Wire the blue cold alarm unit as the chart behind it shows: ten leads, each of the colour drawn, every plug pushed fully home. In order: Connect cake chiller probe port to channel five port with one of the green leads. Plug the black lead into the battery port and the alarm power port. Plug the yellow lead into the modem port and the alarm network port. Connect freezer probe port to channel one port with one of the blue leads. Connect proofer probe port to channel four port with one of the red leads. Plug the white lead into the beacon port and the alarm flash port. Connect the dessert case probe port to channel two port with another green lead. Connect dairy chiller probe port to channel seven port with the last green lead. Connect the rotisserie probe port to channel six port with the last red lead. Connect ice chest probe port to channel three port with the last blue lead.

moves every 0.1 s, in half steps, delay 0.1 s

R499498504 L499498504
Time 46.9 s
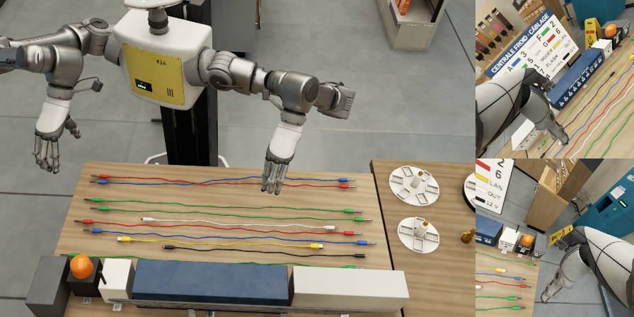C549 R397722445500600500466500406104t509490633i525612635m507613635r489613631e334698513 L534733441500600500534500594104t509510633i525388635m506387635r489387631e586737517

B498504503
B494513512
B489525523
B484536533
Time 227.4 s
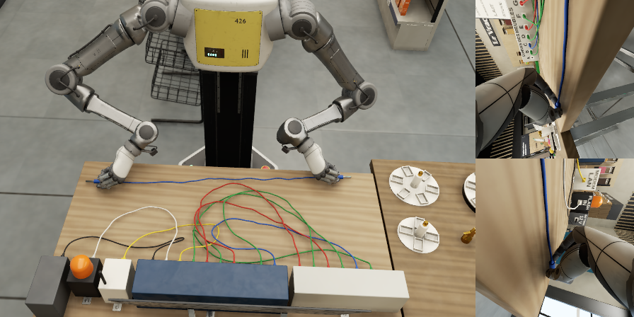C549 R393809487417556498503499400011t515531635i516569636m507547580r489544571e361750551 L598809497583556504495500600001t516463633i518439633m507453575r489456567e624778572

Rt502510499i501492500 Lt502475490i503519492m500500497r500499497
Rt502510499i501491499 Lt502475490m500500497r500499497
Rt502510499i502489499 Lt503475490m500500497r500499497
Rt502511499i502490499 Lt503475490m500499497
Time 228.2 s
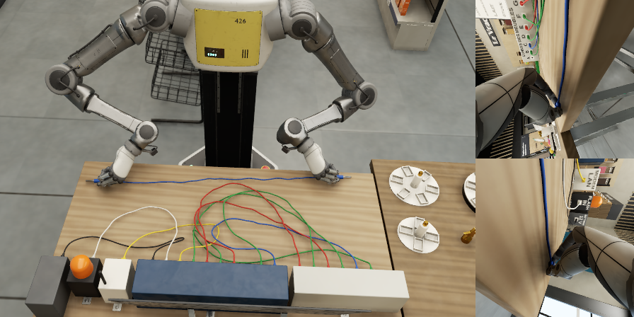C549 R393809487417556498503499400002t516536636i517562637m507547580r489544571e361751551 L598809497583556504495500600001t516463633i517439633m507452568r489454560e624778572

R498502502t504534485m500500497r500500497 Lt502475490
R500490502t504534485m500500497r500500497 L500496500t502475490e498504506
R500474502t504533486m500500497r500500497 L502484500500502502500t502475490e496506512
R502446500500492500500t503529489i505471487m500500497r500501497 L502466504498508500500t502475490i504520491e502500520
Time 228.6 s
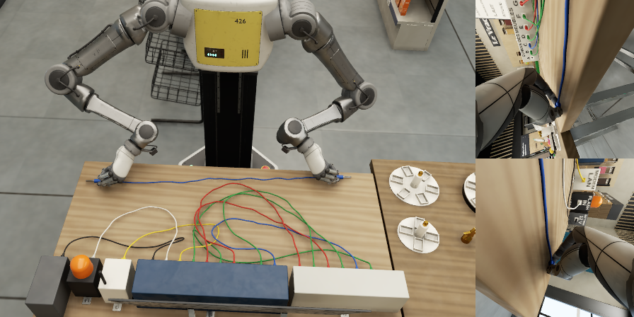C549 R393809487417556498503500400000t516538635i517562637m507547575r489544567e361750551 L598809497583556504495500600001t517462633i517439633m507452568r489454560e623779572

R510428500500484500500t502520493i503479492m500500497r500501497 L500452506498516500500t501483494i502513495m500499499e509494528
R542440487500478500500t502516495i503483494m500500497r500501497 L504446500500526500500t500491497i500506498e521482528
R575464470500474500500t502517495i503482494m500500497r500501497 L508448486500530500500t500491498
R593478458500470502500t502517495m500500497 L513462466500532500500t500489497i501510497
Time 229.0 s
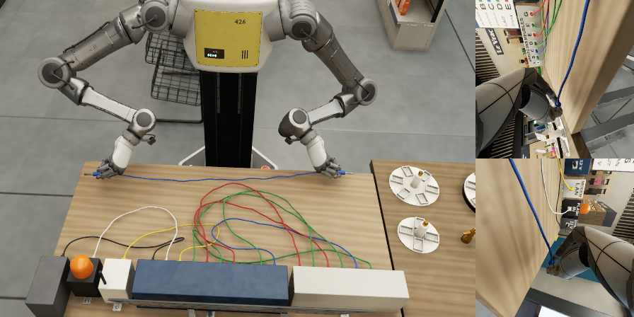C549 R397797485418556489513500401001t516538635i517562637m507547571r489545563e358744549 L598800496582556494507500600001t517462633i518437634m507451567r489454560e626777578

R595484456500468502500t502517494m500501498r500501498e537518445 L519476450498534500500t501485495i502513495
R595488458500470500500t502519494i503481493m500501498e537512443 L521484446498534500500t501483494i503516494
R593490460498470498500t502519494m500501499e539512447 L521486446500534500500t501481492i503519492
R591492460498470498500t503522492i504478491e539512451 L521488444500534500500t502478491i504521491
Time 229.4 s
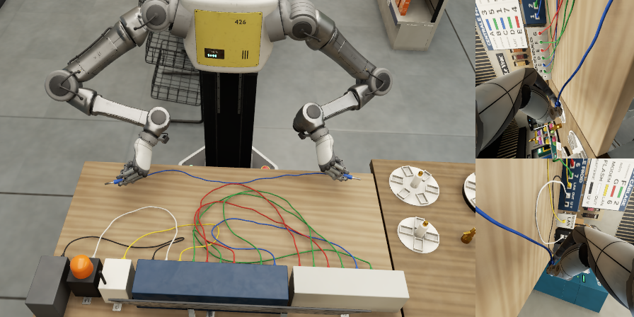C549 R418793475422556471535501407001t516537635i517561637m507548568r489546560e366748538 L601794486579556474531500595001t517462633i517437634m507451567r489454560e637765577

R591494460500468498500t503525491i505476490e539508453 L521492444498534500500t502477490i504522490
R593494460500468498500t503528489i505474488e539502451 L521492444498534502500t502476491i504524490
R591494460500468500500t504531488i506471487 L521492444500534502500t502477490i502524489
R589494458500470500500t504533486i506469485 L523494444500534502500t502477491
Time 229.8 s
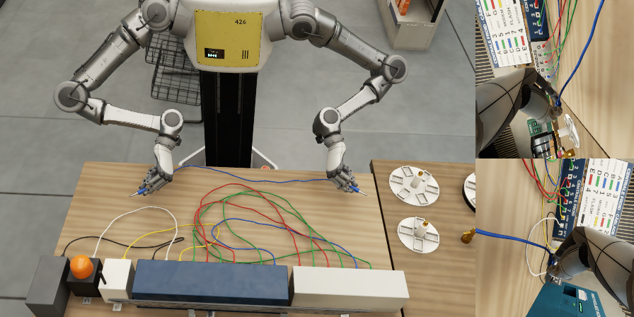C549 R439791465431556453556500417001t516537635i517561637m507549568r489546560e375750526 L605792472570555455554500584000t517460633i522437634m507451567r489454560e646750575

R589494458500470498500t504533486 L523494442500534502500t502477490
R591494458500468498500t504533486e539490455 L523494442500534500500t502476490
R591496458500468498500t504533486e539484455 L523494442498534500500t502476490
R589496456500468498500t504533486e541486459 L523494442498534502500t502476490
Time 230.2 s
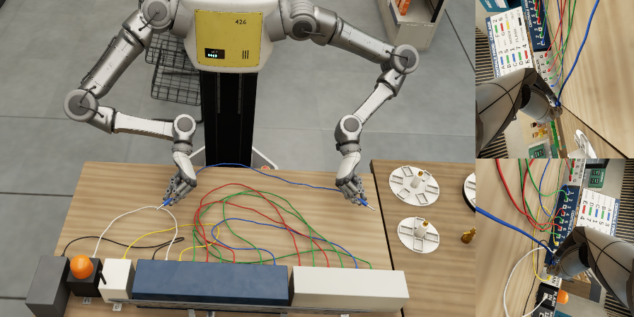C549 R460790455443555439574500432001t516538635i518561637m507549568r489546560e385750516 L609791458557556439573499568000t517461633i517438634m507451567r489454560e650739572

R587496456500468498500t504533486e541486461 L523494440500534502500t502476490
R587496456500468498500t504533486e541484461 L523494440500534500500t502476490
R587496456502468498500t504533486e543484463 L523496440500534500500t502476490
R587496456502468498500t504533486e545484465 L521496442500534500500t502476490
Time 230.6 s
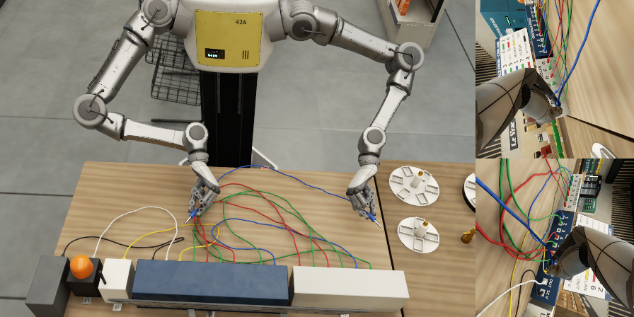C549 R481790444459555427587500451001t516538635i518561637m507549568r489546560e395747507 L613790444539555427588500547000t517461633i517438634m507451567r489454560e651734567

R587496454500468498500t504533486e547482467 L521494440500534502500t502476490
R587498452500468498500t504533486e551482467 L521496440500534502500t502476490
R583500452500470498500t504533486e553484469 L519500442500532500500t502476490e479510430
R577502454500470498500t504533486e549486475 L517504446500532500500t502476490
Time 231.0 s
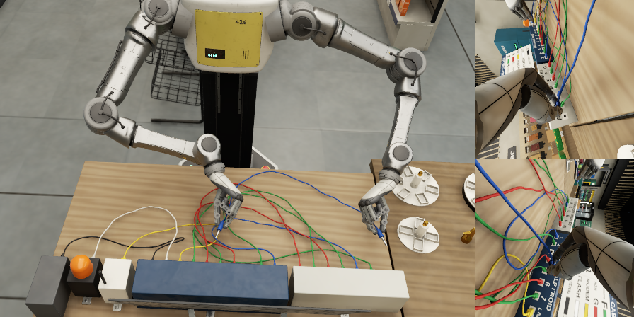C549 R499789435474555421595501470001t516538635i518561637m507549568r489546560e406743499 L617790432521556420597500526000t517461633i517438634m507451567r489454560e649733556

R567502457502470498500t504533486 L513506452500532500500t502476490
R547508459502476498500t504533486 L507506462500524500500t501480492i504521491
R527514463500484498500t504533486 L501510474500516498500t500488496i502513495
R509514474500490498500t504533486 L498508484t500491497i502510496
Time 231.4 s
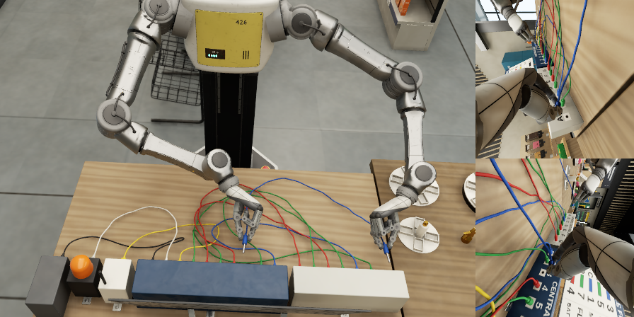C549 R518791423493556417600501493001t516538635i518561637m507549568r489546560e416740494 L620792419500555417600501501001t517461633i517438634m507451567r489454560e643736541

R500510486t504533486 L498506492t500491498i501509497
R496504494t504529488i505472487 L498502498502500500500t500491497
R496500500500500498500t503521493i503480492r500501500 Lt500490497
Rt502517495i502483494 Lt500489497i501511497
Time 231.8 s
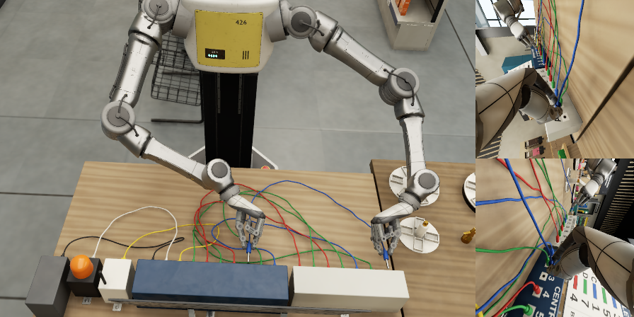C549 R520793419497556417600500497001t516538635i517561637m507549568r489546560e418742494 L620794416497556417600500497002t516462634i517437634m507451567r489454560e640738537

R498498502t502517495i503483494 Lt500490497i502511497
Rt502518495 Lt500490497
Rt502518495 Lt500489497i502511496
L498496504t500489497
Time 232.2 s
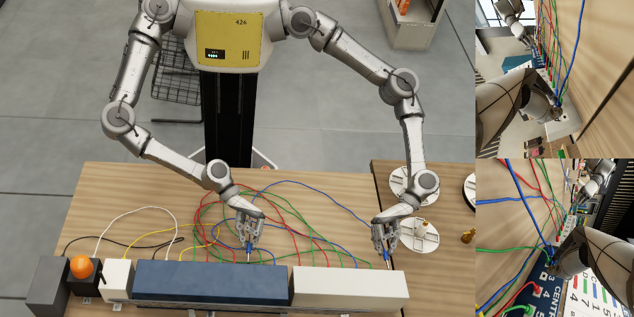C549 R520793419498556417600500497002t516537636i517561637m507549568r489547560e418742494 L620794416498556417600500497002t516462634i518437635m507451567r489454560e640738537

R496498502 L496494504t500489497
Lt500489496
L498496502498500500500t500489496
Lt500489496
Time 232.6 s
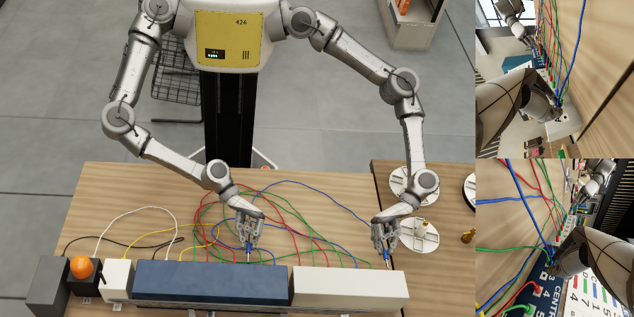C549 R519793419498556417600500497002t516537636i517562637m507549568r489547560e418742494 L620794416498556417600500497002t516462634i518438635m507451567r489454560e640737537

Lt500489497
R498500502 L498500502500500498500t500489497
R498512498 L496510498500500484500t500489497
R496524492 L494522492499500474500t500489496
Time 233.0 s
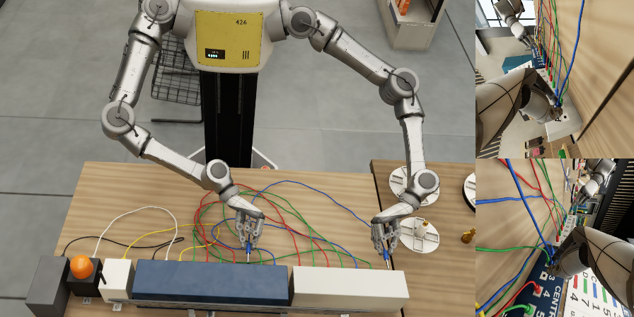C549 R519793419498556417600500497002t516537636i517562637m507549568r489547560e418742495 L620794416498555417600500497002t516462634i518438635m507451567r489454560e640738537

R496526488 L494524488500500480500t501487496i502511496
R498520486 L496518484t500485495i502514495
R498510486 L498508486t501487496i502512495
R498502488 L498502488t500489497i501510496
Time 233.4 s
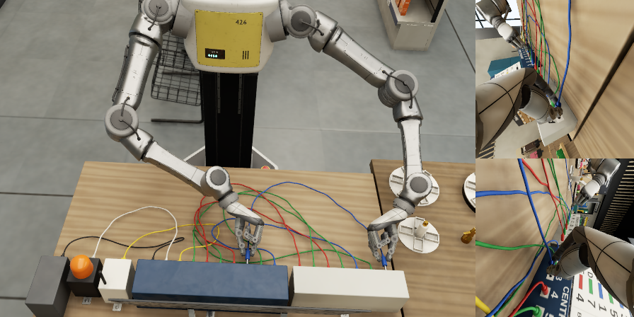C549 R519799416498556417600500497002t516537636i517562637m507549568r489547560e420746496 L620799413505555417599486497001t516462634i518438635m507451567r489454560e638738534

R498498488 L498496490t500489497
R498498490 L498496490t500489497
R498496490 L498498492t500489497
R496496490 L498498492t500489496
